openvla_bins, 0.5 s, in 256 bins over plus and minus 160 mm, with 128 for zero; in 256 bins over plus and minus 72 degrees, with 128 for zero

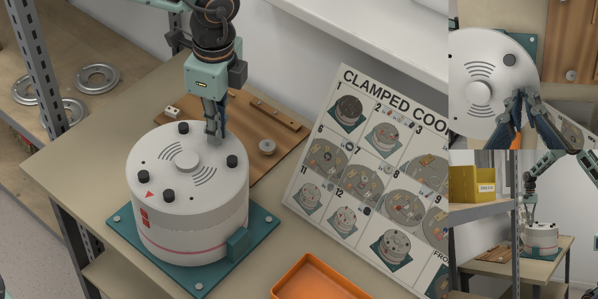R -13 -32 1135, 2 66 75, 40 -69 60, 8. Base. Camera 1754, -2 -66 -75

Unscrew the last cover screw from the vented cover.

128 127 128 126 63 53 0 128 128 128
